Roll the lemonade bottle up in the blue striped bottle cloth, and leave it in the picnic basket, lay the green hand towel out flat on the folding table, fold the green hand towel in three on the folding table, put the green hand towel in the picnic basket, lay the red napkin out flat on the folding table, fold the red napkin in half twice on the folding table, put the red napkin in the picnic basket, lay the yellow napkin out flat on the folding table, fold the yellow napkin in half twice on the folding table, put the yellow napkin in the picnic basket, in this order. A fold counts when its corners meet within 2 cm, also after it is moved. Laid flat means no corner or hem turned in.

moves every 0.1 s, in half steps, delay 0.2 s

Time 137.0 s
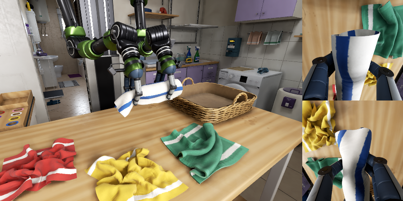C521 R488557386500600500449500586005t500489646i512511647m488512647e414514458 L518557404500600500551500414029t500523646i512478647m488477647e490515504

hold
B500502500
B500503500
B500505500
B500506500
B500507500
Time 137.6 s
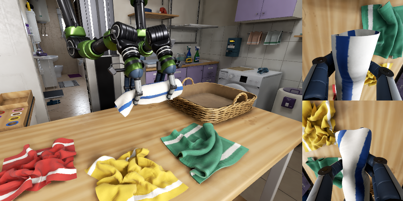C521 R488557387500600500449500586005t500489646i512511647m488512647e415514458 L518557405500600500551500414029t500523646i512478647m488477647e490515504

B500508500
B500509500
B500509500
B500510500
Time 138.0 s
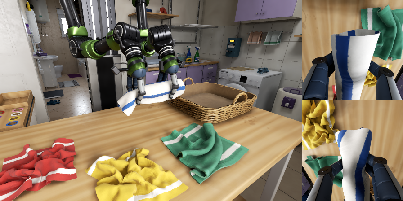C521 R491557388500600500449500586005t500489646i512511647m488512647e417514460 L521557406500600500551500414029t500523646i512478647m488477647e493515505

B500510500
B499511500
B499511500
B500511500
